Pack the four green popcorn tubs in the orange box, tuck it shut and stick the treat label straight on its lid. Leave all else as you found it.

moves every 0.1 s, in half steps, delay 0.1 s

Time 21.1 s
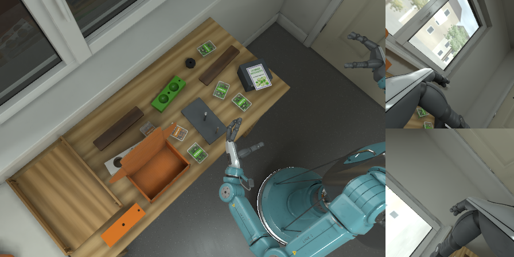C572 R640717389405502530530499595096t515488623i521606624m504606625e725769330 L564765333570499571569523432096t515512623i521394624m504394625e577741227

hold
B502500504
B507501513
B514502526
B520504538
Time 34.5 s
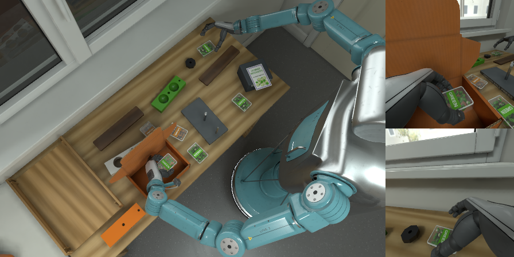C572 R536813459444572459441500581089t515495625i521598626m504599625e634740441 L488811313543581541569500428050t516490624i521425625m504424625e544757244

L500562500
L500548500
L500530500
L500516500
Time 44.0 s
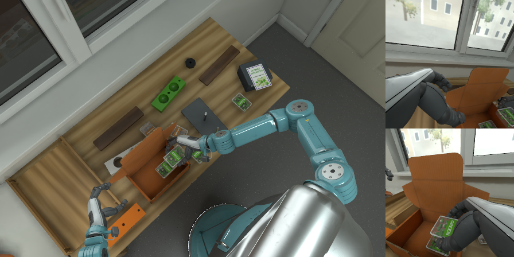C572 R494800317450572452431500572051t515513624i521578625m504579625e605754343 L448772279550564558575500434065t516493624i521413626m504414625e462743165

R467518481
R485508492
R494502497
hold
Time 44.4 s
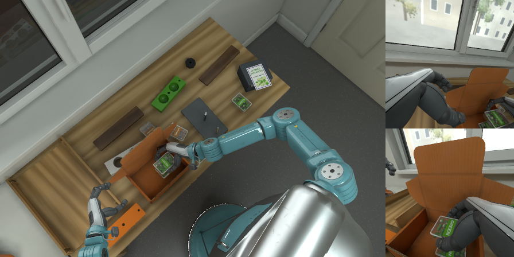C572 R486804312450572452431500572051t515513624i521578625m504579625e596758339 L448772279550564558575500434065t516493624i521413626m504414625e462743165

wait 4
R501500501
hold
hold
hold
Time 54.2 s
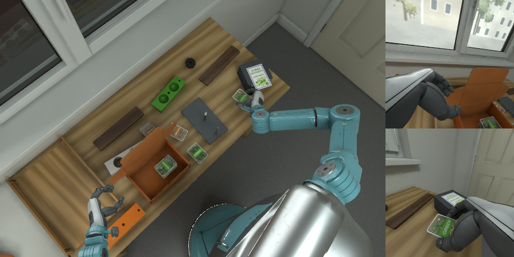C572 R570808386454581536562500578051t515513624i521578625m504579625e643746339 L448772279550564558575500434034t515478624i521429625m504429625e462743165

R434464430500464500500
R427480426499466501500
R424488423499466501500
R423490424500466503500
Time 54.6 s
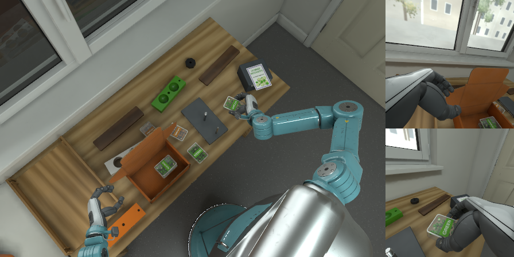C572 R556798371447582523540501592051t515513624i521578625m504579625e642745340 L448772279550564558575500434034t515478624i521429625m504429625e462743165

R421486426500466503500e459528502
R420482427500466500500e453524505
R420480430500466500500e450524505
R420480430500466503500e448524502
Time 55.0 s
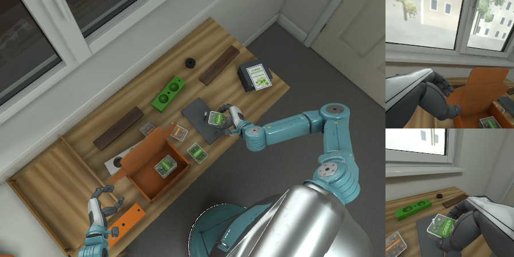C572 R539795355443582509516501599051t515513624i521578625m504579625e634751341 L448772279550564558575500434034t515478624i521429625m504429625e462743165

R420482430500464503500e443520503
R418484431501464501500
R415494431501464501500
R415502431500464500500
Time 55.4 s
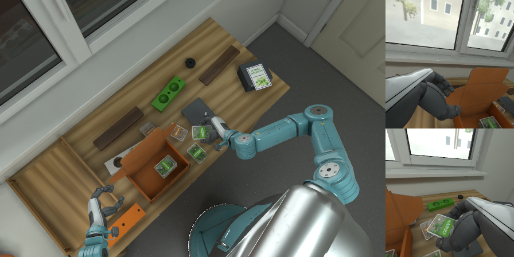C572 R522792340442581495491500600051t515513624i521578625m504579625e621756341 L448772279550564558575500434034t515478624i521429625m504429625e462743165

R417508430500466500500e431516493
R418514431501466501500e431512490
R417520432501466501500e433512486
R417526432499466501500e431510484
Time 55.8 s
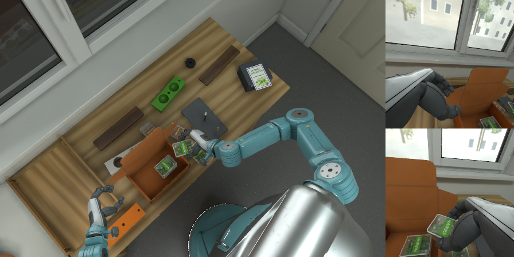C572 R504793324445581480466499594051t515513624i521578625m504579625e606760339 L448772279550564558575500434034t515478624i521429625m504429625e462743165

R418530434499466501500e430508480
R418532437500468500500e427504477
R416530438500470500500e423500472
R419528441500472500500e425496471
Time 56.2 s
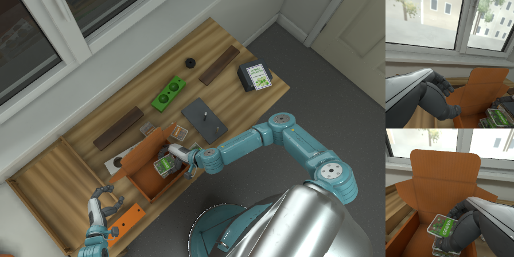C572 R486799310451581467444499583051t515513624i521578625m504579625e591762335 L448772279550564558575500434034t515478624i521429625m504429625e462743165

R437520455499480499500
R459512473499488499500
R481508488500494500500
hold
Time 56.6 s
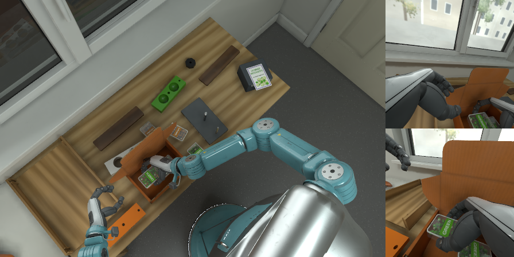C572 R473804300458581460431500573051t515513624i521578625m504579625e578761330 L448772279550564558575500434034t515478624i521429625m504429625e462743165

R500500500
hold
R500502500
R500512500
R500526500
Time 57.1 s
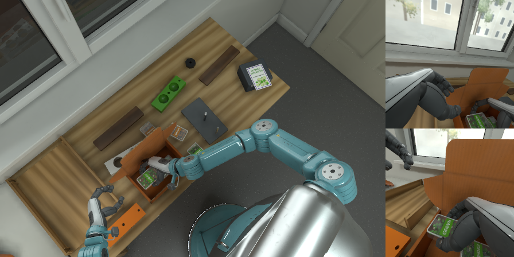C572 R472804299458581460431500572051t515513624i521578625m504579625e577761329 L448772279550564558575500434034t515478624i521429625m504429625e462743165

R500546500t502512499i499491499m500496499
R500560500
R500564500
R501562501e498516480
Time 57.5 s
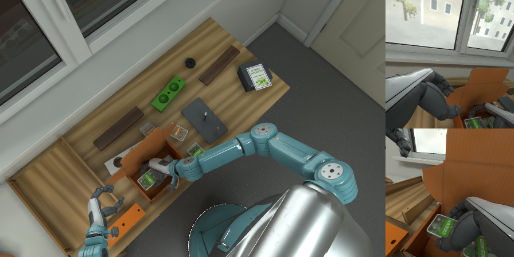C572 R472813299458581460431500572051t516513624i521578625m504579625e578764326 L448772279550564558575500434034t515478624i521429625m504429625e462743165

R501548501
R500532500
R500518500
R500510500
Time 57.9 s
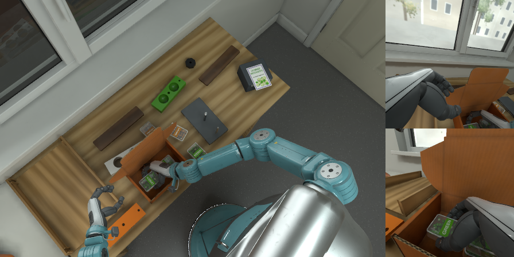C572 R472823299458581460431500572051t516513624i520578625m504578625e577767322 L448772279550564558575500434034t515478624i521429625m504429625e462743165

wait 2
R500500500t500510499i500494499m500497499
R500498500t500503500i500498500m500499500
Rt500499500i500501500m500501500
R500496500t500499500i500501500m500501500
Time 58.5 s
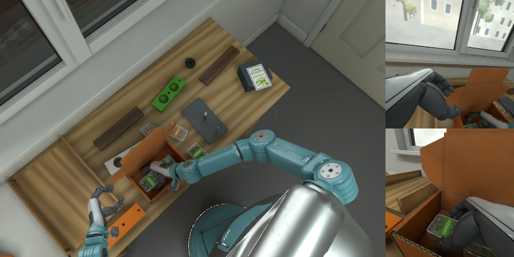C572 R472824299458581460431500572051t516513624i521579625m504579625e577767321 L448772279550564558575500434034t515478624i521429625m504429625e462743165

R500490500t500498500i500502500m500502500
R500482500t500498500i500502500m500503500
R501462499t500495500i500506500m500506500
R503444497499500501500t500490500i500511500m500511500
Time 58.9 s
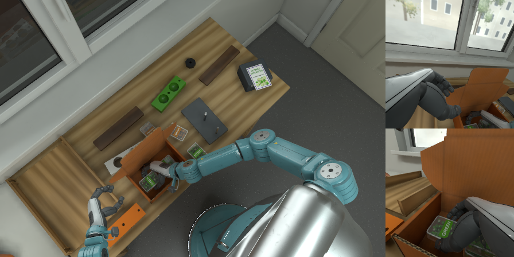C572 R472822299458581460431500572056t516510624i521581625m504581625e578767322 L448772279550564558575500434034t515478624i521429625m504429625e462743165

R504438499497504508500t499486500i500515500m500515500e513490520
R506444500495510515500i500512500m500512500
R511456501493518522500
R518466499492522527500
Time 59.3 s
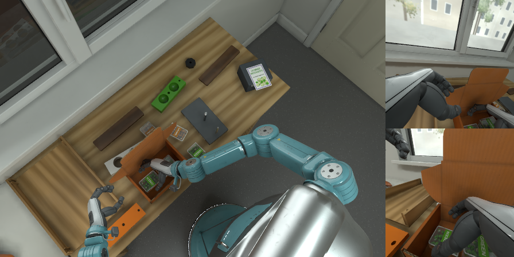C572 R473810299452578460433497575085t515497625i521596626m504596625e581766326 L448772279550564558575500434034t515478624i521429625m504429625e462743165

R528474501490524528500
R537476502488524525500
R547482504486528521500e561536466
R554484505486532518500e558534463
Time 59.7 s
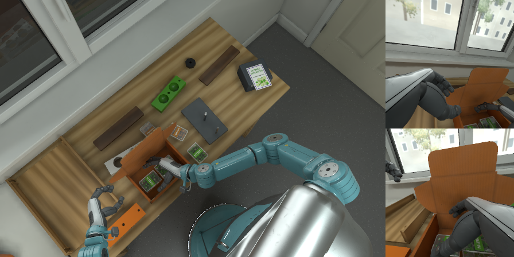C572 R478803299432564465448492585089t515495624i521599626m504598625e592774320 L448772279550564558575500434034t515478624i521429625m504429625e462743165

R559488506487532512500
R562490509485534508500
R563492513486534505500
R566492516486534502500
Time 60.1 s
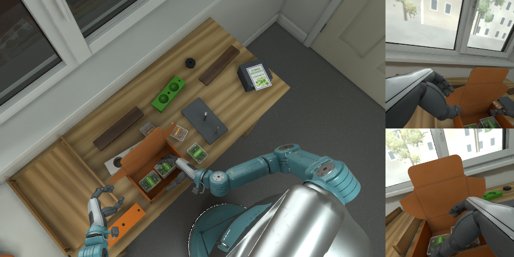C572 R490800301419554476470497595089t515495624i521598626m504598625e604781312 L448772279550564558575500434034t515478624i521429625m504429625e462743165

R564490520487536501500e540510469
R561488523487536498500
R560486527490536495500
R558486531492536494500
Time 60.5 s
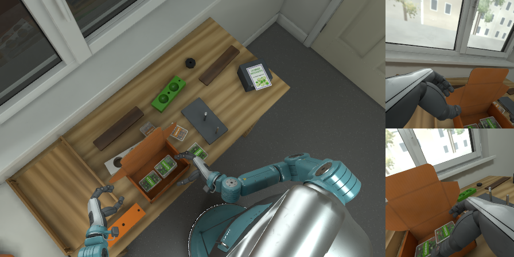C572 R503797306415552493496506600089t515495624i521598626m504598625e614783305 L448772279550564558575500434034t515478624i521429625m504429625e462743165

R554486535495536494500e511506476
R552492536498536491500e504506480
R549504533501536489500e498506477
R545516532503536486500e496506474
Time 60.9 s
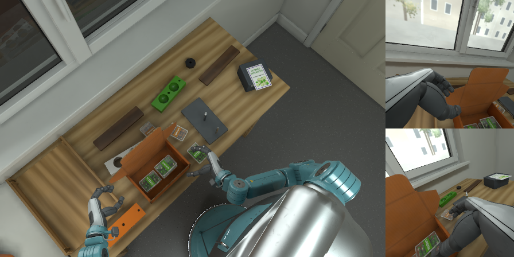C572 R516795314418556513522511597089t515495624i521598626m504598625e617785300 L448772279550564558575500434034t515478624i521429625m504429625e462743165

R539530524506536486500e489506470
R530540516508536488500
R521548508508534488500
R514550506505534487500
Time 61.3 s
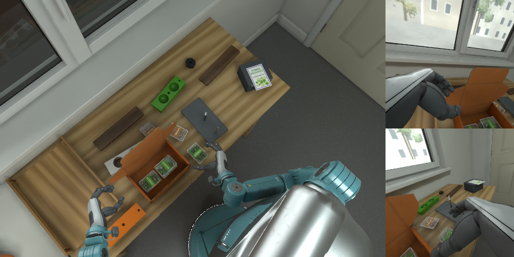C572 R525801320430562535547504588089t515495624i521598626m504598625e615786294 L448772279550564558575500434034t515478624i521429625m504429625e462743165

R505548506499534487500
R500542506494530487500
R494528505491522490500
R494516505489514494500
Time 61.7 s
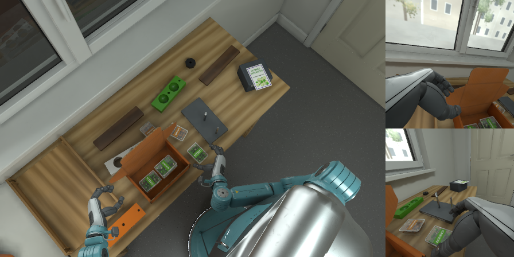C572 R527811322446568550567499574089t515495624i521598626m504598625e607787286 L448772279550564558575500434034t515478624i521429625m504429625e462743165

R497506503492506497500
hold
hold
R497508503t500503500i500498500m500497500
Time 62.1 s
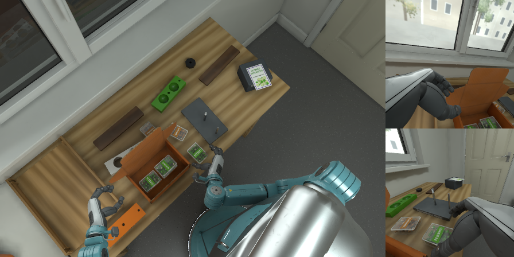C572 R526813323452572549572500570089t515495624i521598626m504598625e603787284 L448772279550564558575500434034t515478624i521429625m504429625e462743165

R495520507t500508500i500492500m500491500e495500510
R491532511t500506500i500495500m500499500
R490542512t500504500m500499500
R488542511t500501500i501500500m500497500
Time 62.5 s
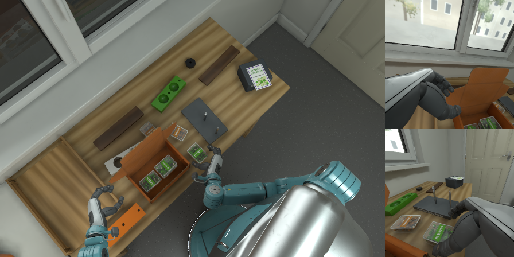C572 R525817324451572550572500570076t515501625i521592626m504593625e602787285 L448772279550564558575500434034t515478624i521429625m504429625e462743165

R490536509t500504500i500496500m500495500
R493524507m500495500
R496514504i500496500m500497500
Rt500502500i500499500
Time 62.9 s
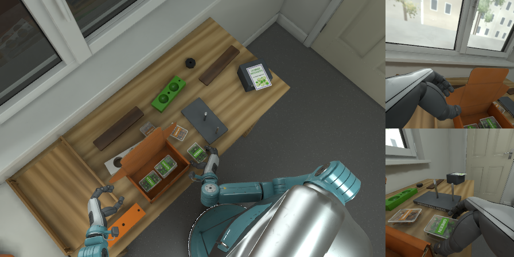C572 R523825326451572550572500570070t515505625i521589626m504590625e600787285 L448772279550564558575500434034t515478624i521429625m504429625e462743165

Rt500507500i500497500m500497500
Rt500501500i500500499m500499500
Rt500505500i500496500m500498500
Rt500497500i500501500m500501500
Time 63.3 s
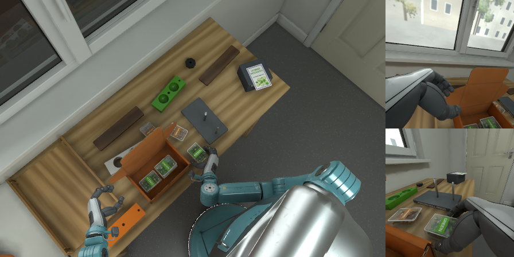C572 R523825326451572549572500570063t515509625i521587625m504587625e599787285 L448772279550564558575500434034t515478624i521429625m504429625e462743165

hold
Rt500504500i500495500m500495500
Rt500504500i500495500m500495500
Ri500495500m500495500
Rt500504500i500495500m500495500
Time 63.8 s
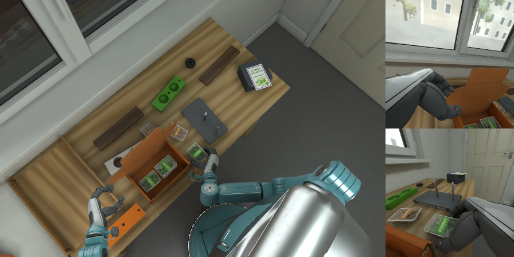C572 R523825326451572549572500570057t515511625i521582625m504583625e600787285 L448772279550564558575500434034t515478624i521429625m504429625e462743165

Ri500495500m500495500
Rt500499500i500495500m500495500
Rt500502500i500499500m500500499
Rt500508499i500497499m500500499
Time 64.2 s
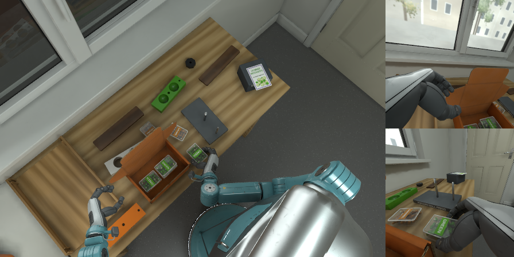C572 R523825326451572549572500570053t515511625i521578626m504578625e600787285 L448772279550564558575500434034t515478624i521429625m504429625e462743165

Rt501514498i500495499m500499499
Ri500494499m500497500
R500498500t501512499i500491499m500494500 L492502500
R500494500t500511499 L474506502501502499500
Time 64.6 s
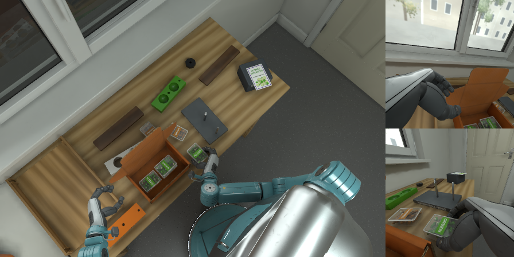C572 R523825326451572549572500570051t515514624i521579625m504580625e600787285 L448772279550564558575500434034t515478624i521429625m504429625e462743165

R500478500 L458516516
R500456500 L446528541500502503500
R499440501501492499500e509500516 L455532555498500504500
R496434501501478499500e524500529 L481526550499496501500
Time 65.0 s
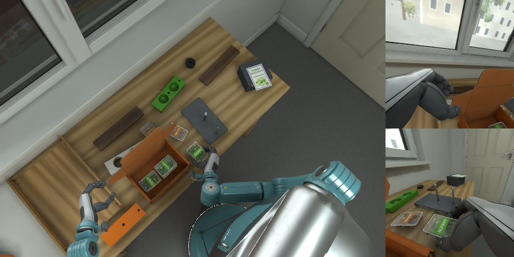C572 R523819326451572549571500570051t515513624i521578625m504579625e600787285 L439776285551564557574501433034t515478624i521429625m504429625e461747172

R493434498500466500500e532498535 L500516533499496499500
R488436492500462500500e528498534 L502506514
R476440489500462500500e517496533
R467448487500462500500e504494531
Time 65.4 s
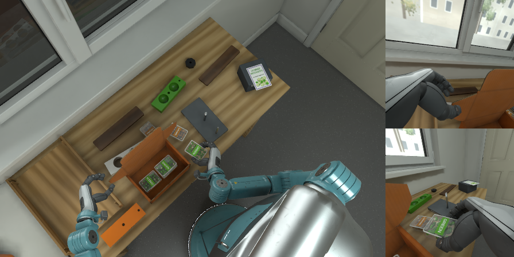C572 R521805325441572536552500585051t515513624i521578625m504579625e605786292 L438779290550564558575500434034t515478624i521429625m504429625e460751180

R461452484501462501500e497494530
R458456481501464501500e492494529
R456458478500464500500e486492529
R454462479500462500500e482490530
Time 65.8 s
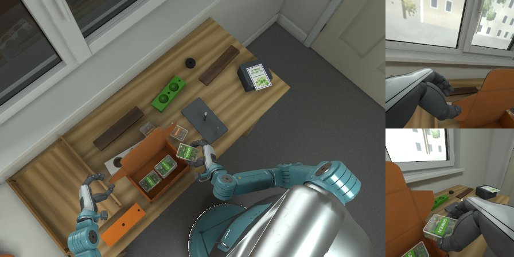C572 R512795320433572519528500596051t515513624i521578625m504579625e605785298 L438779290550564558575500434034t515478624i521429625m504429625e460752180

R453464478499462501500e482490530
R453466478499462501500e479488530
R450470478500462500500e476486530
R446482476500462500500e475486529
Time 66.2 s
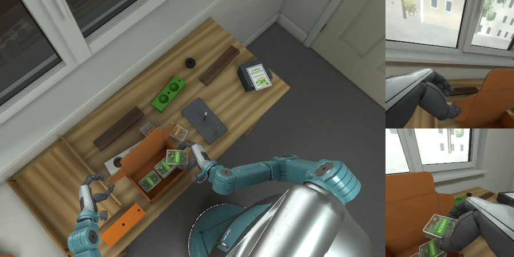C572 R502787315431572500500500600051t515513624i521578625m504579625e601783305 L438779290550564558575500434034t515478624i521429625m504429625e460751180

R445496475500464500500e476486527
R446510476499464501500
R449522476499462501500
R450532478500462500500
